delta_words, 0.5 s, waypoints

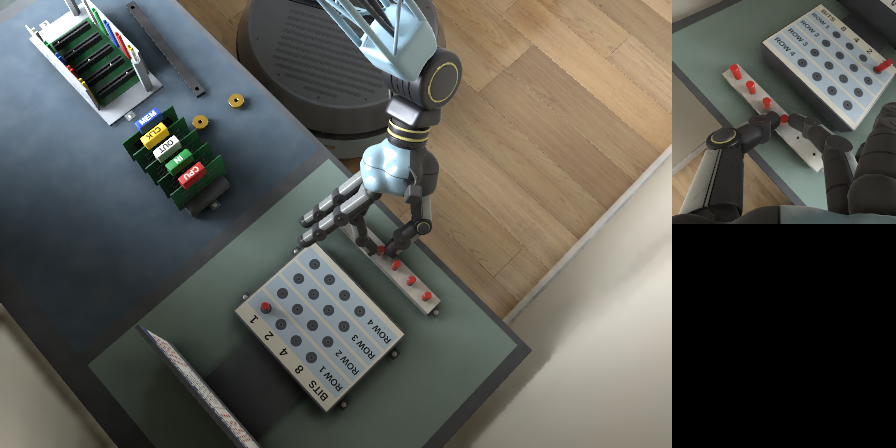R 115 939 270, -12 74 -66, -99 -11 7, 9, tips 0 -17 176, 30 123 158, 0 15 179, -30 121 160. Base. Camera 1783, 4 95 31, 100 -4 0

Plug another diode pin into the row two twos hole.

R left 6 up 26 near 4 close 9t500518491i500488509m500471485r500491508
